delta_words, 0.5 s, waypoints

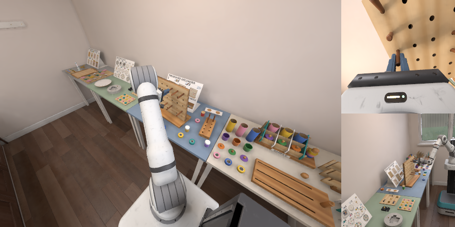R -23 481 794, 67 0 74, -19 97 17, 11. Base. Head -51 42. Camera 790, 0 67 74, 100 0 0

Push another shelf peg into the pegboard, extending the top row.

R right 6 down 2 away 6 tipaway 2 tipright 1 close 11
